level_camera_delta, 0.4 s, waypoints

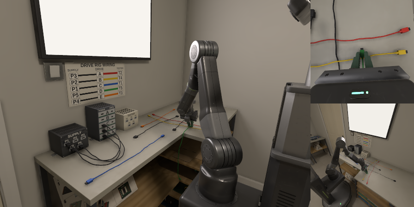R 255 439 1134, 26 87 43, 86 0 -51, 13. Base. Camera 459, 0 25 97, 100 -2 0

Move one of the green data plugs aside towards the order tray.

R500481500500500500493 B500500500
